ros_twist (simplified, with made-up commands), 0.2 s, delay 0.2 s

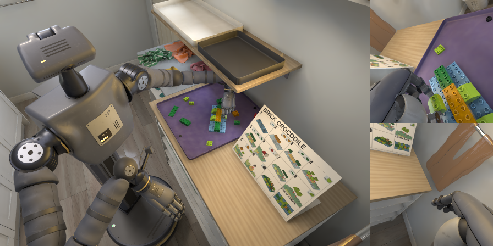R 420 -75 228, 0 0 -100, 99 15 0, 96, tips 15 -12 123, 21 106 124, 4 106 125, -13 107 122, -28 104 102. L 350 572 63, 0 -1 -100, -35 93 0, 13, tips 15 -28 124, 15 -67 125, 7 -45 62, -10 -42 56, -22 -42 51. Base. Camera 676 -266 976, -40 54 -74, 85 53 -7

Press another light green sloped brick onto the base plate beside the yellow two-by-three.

right_twist: {linear: {x: 0.000, y: 0.000, z: 0.000}, angular: {x: 0.00, y: 0.00, z: 0.00}}
right_gripper: {position: 0.096}
right_thumb: {thumb_x: 0.000, thumb_y: 0.000, thumb_z: 0.000}
right_index: {index_x: 0.000, index_y: 0.000, index_z: 0.000}
right_middle: {middle_x: 0.000, middle_y: 0.000, middle_z: 0.000}
right_ring: {ring_x: 0.000, ring_y: 0.000, ring_z: 0.000}
right_little: {little_x: 0.000, little_y: 0.000, little_z: 0.000}
left_twist: {linear: {x: -0.004, y: -0.009, z: -0.081}, angular: {x: 0.00, y: 0.00, z: -0.06}}
left_gripper: {position: 0.000}
left_thumb: {thumb_x: 0.000, thumb_y: 0.000, thumb_z: 0.000}
left_index: {index_x: 0.000, index_y: 0.000, index_z: 0.000}
left_middle: {middle_x: 0.000, middle_y: 0.000, middle_z: 0.000}
left_ring: {ring_x: 0.000, ring_y: 0.000, ring_z: 0.000}
left_little: {little_x: 0.000, little_y: 0.000, little_z: 0.000}
cmd_vel: {linear: {x: 0.000, y: 0.000}, angular: {z: 0.00}}
